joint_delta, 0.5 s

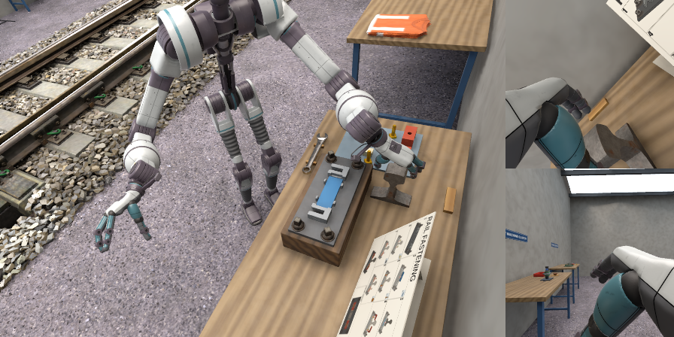R joints 3 35 22 115 -19 -47 90, 613 -670 274, 77 -22 -60, 21 -79 57, 119, tips 21 -14 152, 30 130 154, 6 130 155. L joints 62 20 -36 83 -2 -107 46, 816 265 203, -20 28 -94, -82 -58 0, 100, tips 21 2 153, 30 -118 155, 6 -119 155. Torso joints 520. Base. Camera 1362 -418 1112, -67 20 -71, 44 88 -17

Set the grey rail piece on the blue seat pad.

Rt500500500i500500500m500500500 L474508503501495524510499t500500500i500500500m500500500
